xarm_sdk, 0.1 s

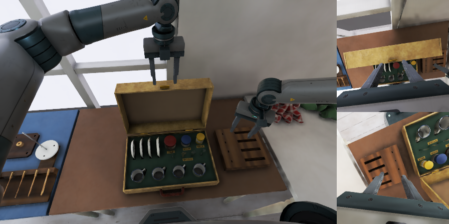R 464 -368 168, 0 0 -100, 50 87 0, 66. L 613 -39 371, 0 0 -100, 0 -100 0, 70. Base. Head -5 53. Camera 131 -9 802, 60 -5 -80, -9 -100 0
right.set_servo_cartesian([464.4, -368.4, 168.1, -180.0, -0.1, 150.1])
right.set_gripper_position(437)
left.set_servo_cartesian([613.0, -38.7, 371.1, -180.0, 0.2, -0.1])
left.set_gripper_position(464)
base.move(0.0, 0.0, 0.0)
head.move(-5.3, 52.7)

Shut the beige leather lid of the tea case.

right.set_servo_cartesian([464.1, -368.7, 168.1, -180.0, -0.1, 150.1])
left.set_servo_cartesian([612.4, -38.6, 367.0, -180.1, 0.1, 0.0])
base.move(-0.1, 0.0, 0.0)
